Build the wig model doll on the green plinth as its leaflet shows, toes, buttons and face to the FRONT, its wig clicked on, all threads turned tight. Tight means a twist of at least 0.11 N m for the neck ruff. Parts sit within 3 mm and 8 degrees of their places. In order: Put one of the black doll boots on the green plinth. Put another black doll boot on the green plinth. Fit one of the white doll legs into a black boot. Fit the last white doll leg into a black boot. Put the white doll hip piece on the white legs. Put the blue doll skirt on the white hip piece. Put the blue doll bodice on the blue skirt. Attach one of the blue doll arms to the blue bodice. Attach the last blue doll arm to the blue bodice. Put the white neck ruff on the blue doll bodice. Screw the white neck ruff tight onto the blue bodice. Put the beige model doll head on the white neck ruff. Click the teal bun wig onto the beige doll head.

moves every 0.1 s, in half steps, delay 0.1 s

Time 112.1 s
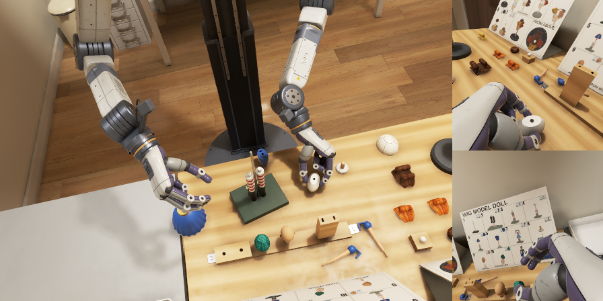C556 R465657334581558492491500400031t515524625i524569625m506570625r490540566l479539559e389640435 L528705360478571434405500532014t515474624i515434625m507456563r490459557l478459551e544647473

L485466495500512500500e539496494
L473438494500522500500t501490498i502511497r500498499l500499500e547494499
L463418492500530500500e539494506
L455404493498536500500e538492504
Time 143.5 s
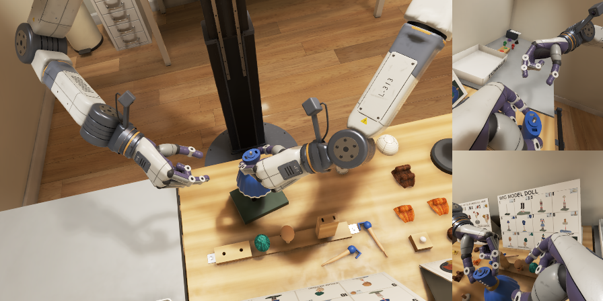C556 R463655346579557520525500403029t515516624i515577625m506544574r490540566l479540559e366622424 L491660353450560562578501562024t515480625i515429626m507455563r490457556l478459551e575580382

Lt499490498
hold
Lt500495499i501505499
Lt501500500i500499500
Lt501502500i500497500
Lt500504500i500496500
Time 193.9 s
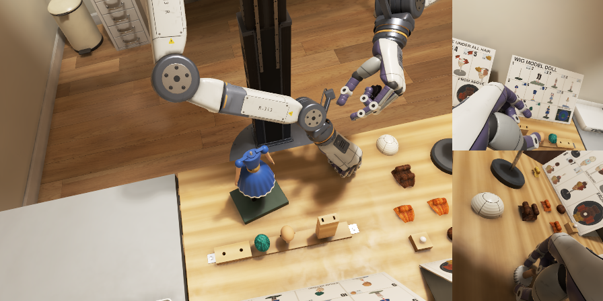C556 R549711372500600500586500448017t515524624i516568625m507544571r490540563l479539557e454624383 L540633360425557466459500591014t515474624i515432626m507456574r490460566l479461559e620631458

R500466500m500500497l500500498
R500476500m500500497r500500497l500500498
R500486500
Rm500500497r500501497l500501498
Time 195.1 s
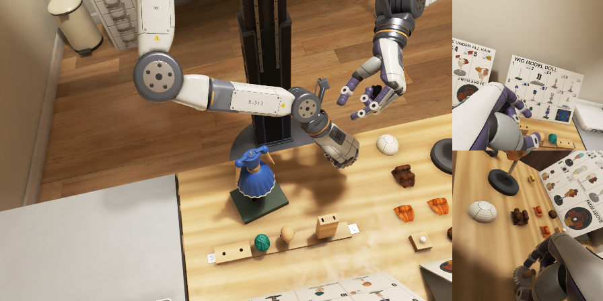C556 R542697370500600500588500453017t515524624i516568625m507545563r490542556l478541551e442613375 L541633360425557466459500591014t515474624i515432626m507456574r490460566l479461559e620631458

R427406478500484500500e423408465
R427406478500484500500
R427404478500482500500
R425404478502482500500
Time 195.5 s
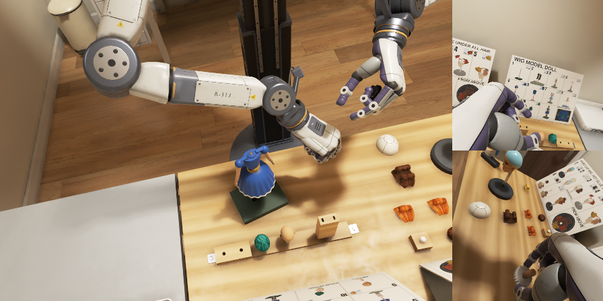C556 R528679366501600499593499463017t515524624i516568625m507545562r490542556l478541551e427595369 L540633360425557466459500591014t515474624i515432626m507456574r490460566l479461559e620631458

R427406476502482500500
R427406476500484500500e441374499
R427404476500484500500e446370508
R423406475500484500500e448368518 Le502500500
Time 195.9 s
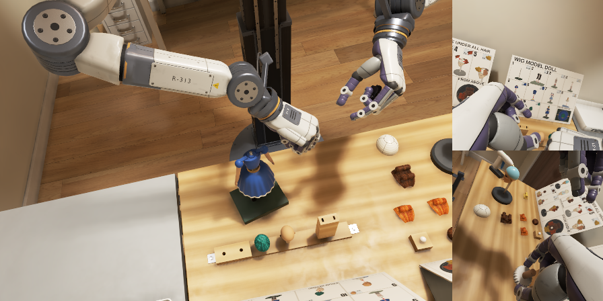C556 R514661361501600499596498473017t515524624i516568625m507545562r490542556l478541551e415573369 L540633360425557466459500591014t515474624i515432626m507456574r490460566l479461559e620631458

R419414473502482502500e440392535
R409440471500482500500e424446555
R407468471500484500500e421504564
R429504478502488500500e442530547
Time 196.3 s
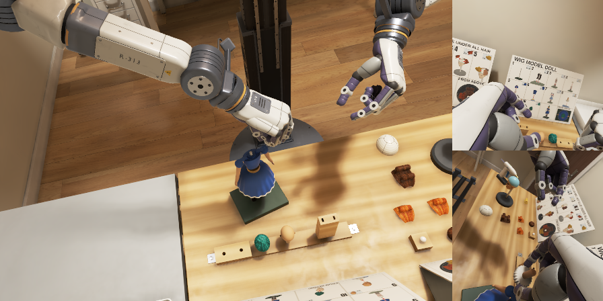C556 R498647356501600498599499484017t515524624i516568625m507545562r490542556l478541551e401561378 L541633360425557466459500591014t515474624i515432626m507456574r490460566l479461559e620631458

R458524485e476526521
R487524494
R498512498
hold
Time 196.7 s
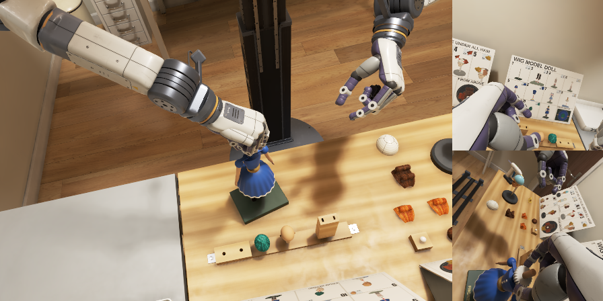C556 R490650354501600499599499488017t515524624i516568625m507545562r490542556l478541551e398564381 L540633360425557466459500591014t515474624i515432626m507456574r490460566l479461559e620631458

L500500500
hold
hold
L488522500t500502500i500498500
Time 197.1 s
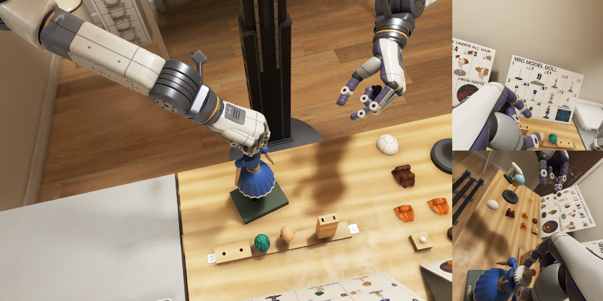C556 R490650354501600499599499488017t515524624i516568625m507545562r490542556l478541551e398564381 L540633360425557466459500591014t515474624i515432626m507456574r490460566l479461559e620631458

L474548500
L455578501
L447594502
L441604501
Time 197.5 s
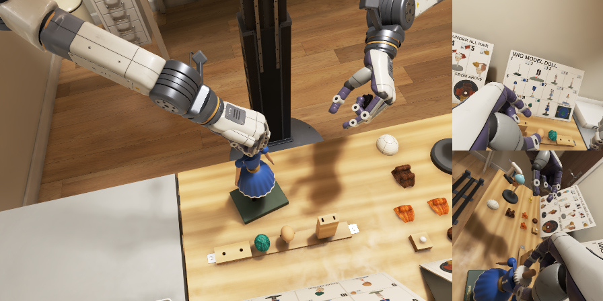C556 R491650354501600499599499488017t515524624i516568625m507545562r490542556l478541551e398564381 L535643360425557466459500591017t515475624i515431626m507456574r490460566l479461559e611637461

L439608500e430536521
L439606500
L439608502
L441606501
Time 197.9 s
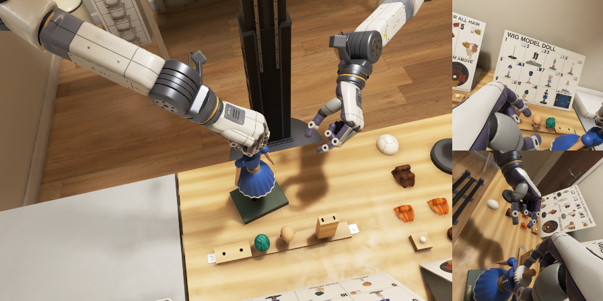C556 R490650354501600499599499488017t515524624i516568625m507545562r490542556l478541551e398564381 L523664359425557466459500591017t515476624i515431626m507456575r490460566l479461559e597644465

L441606501
L441606501
L441604501
L445602499500500498500
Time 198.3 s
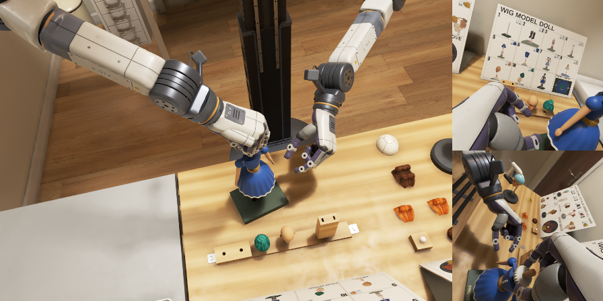C556 R490650354501600499599499488017t515524624i516568625m507545562r490542556l478541551e398564381 L512684360425557466459500591017t515476624i515431626m507456575r490460566l479461559e580648467

L450594498
L462578496
L470562495
L481546493500500500500
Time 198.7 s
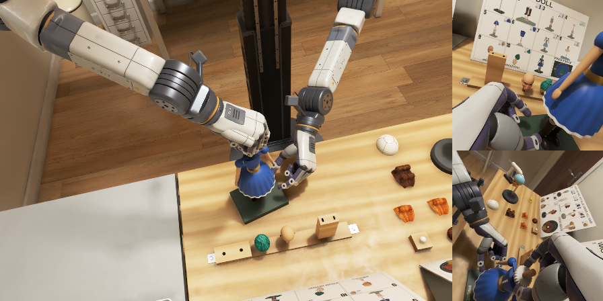C556 R490650354501600499599499488017t515524624i516568625m507545562r490542556l478541551e398564381 L503701359425557467459501591017t515476624i515431626m507456575r490460566l479461559e565649466

L485536494
L491522494
hold
hold
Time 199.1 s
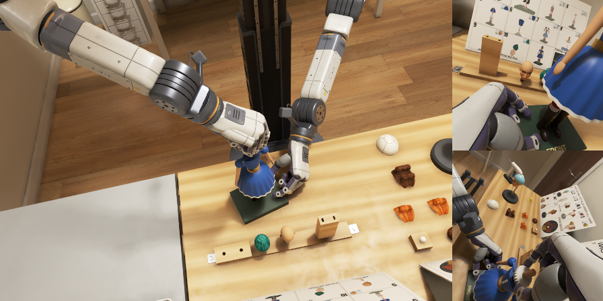C556 R490650354501600499599499488017t515524624i516568625m507545562r490542556l478541551e398564381 L500707358425557467460500591017t515476624i515431626m507456575r490460566l479461559e560648464

hold
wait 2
L500504500
L500510500
L500514500
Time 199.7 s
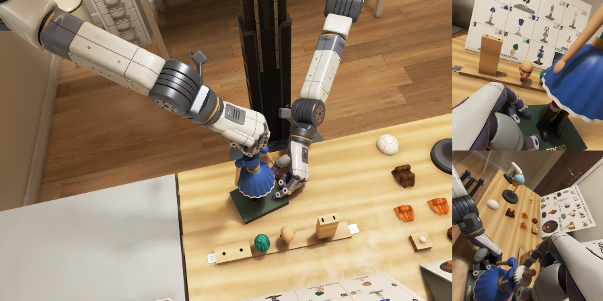C556 R490650354501600499599499488017t515524624i516568625m507545562r490542556l478541551e398564381 L500708358425557467460500591017t515476624i515431626m507456575r490460566l479461559e560648464

L500514500t499500500
L500516502i499500500
L498516502
L498516502t497500500
